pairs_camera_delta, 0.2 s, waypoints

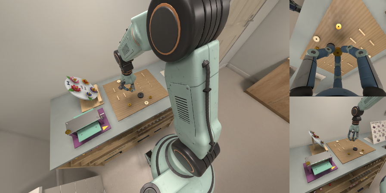R -101 -53 674, 0 56 83, -64 -64 43, 19, tips 0 -17 146, 15 9 146, -16 9 146. Base. Camera 691, 0 -57 -82

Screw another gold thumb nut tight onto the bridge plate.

position x=-31 y=+15 z=-10 rotation rx=+0.0 ry=-9.8 rz=-13.3 grip=-15 thumb thumb_x=+0 thumb_y=+12 thumb_z=-5 index index_x=-17 index_y=-8 index_z=-9 middle middle_x=+17 middle_y=-9 middle_z=-10 | base forward=+0 left=+0 turn_left=+0.0
